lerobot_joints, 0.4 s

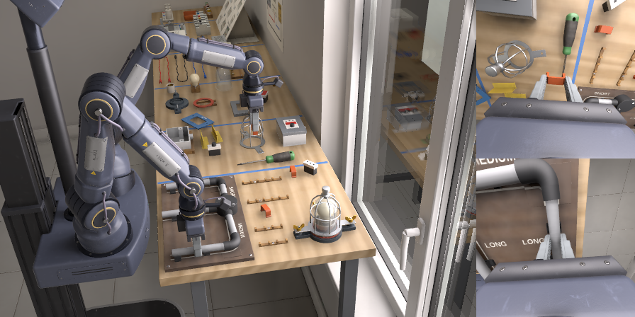R joints -30 18 -39 131 -17 33 7, 319 -245 30, 0 0 -100, 0 -100 0, 18. L joints -13 39 -17 71 -10 73 3, 561 233 140, -1 0 -100, 1 -100 0, 36. Torso joints 493. Base. Camera 325 -1424 1023, 9 85 -52, 99 -14 -6
{"right_j1.pos": -30.1, "right_j2.pos": 17.5, "right_j3.pos": -39.0, "right_j4.pos": 131.4, "right_j5.pos": -16.6, "right_j6.pos": 33.3, "right_j7.pos": 6.6, "right_grip.pos": 17, "left_j1.pos": -13.3, "left_j2.pos": 38.6, "left_j3.pos": -17.4, "left_j4.pos": 70.6, "left_j5.pos": -9.7, "left_j6.pos": 72.9, "left_j7.pos": 3.1, "left_grip.pos": 33, "t1.pos": 493.4, "forward.pos": 0.0, "left.pos": 0.0, "turn_left.pos": 0.0}

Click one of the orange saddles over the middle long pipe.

{"right_j1.pos": -31.1, "right_j2.pos": 16.3, "right_j3.pos": -39.5, "right_j4.pos": 132.7, "right_j5.pos": -17.6, "right_j6.pos": 33.2, "right_j7.pos": 7.5, "right_grip.pos": 0, "left_j1.pos": -13.3, "left_j2.pos": 38.5, "left_j3.pos": -17.4, "left_j4.pos": 70.7, "left_j5.pos": -9.7, "left_j6.pos": 72.9, "left_j7.pos": 3.1, "left_grip.pos": 24, "t1.pos": 493.5, "forward.pos": 0.1, "left.pos": 0.0, "turn_left.pos": 0.0}
